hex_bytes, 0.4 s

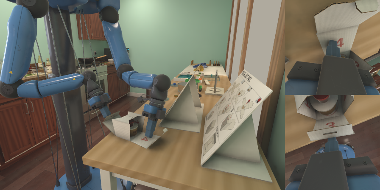R -163 331 752, 45 84 -30, -56 0 -83, 0. L 22 361 659, -26 94 -23, -71 -34 -62, 0. Base. Camera 376, 0 27 96, 100 2 0

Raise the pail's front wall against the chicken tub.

A5F8018147EA8F07EFFFF800800800800800800F41800800800
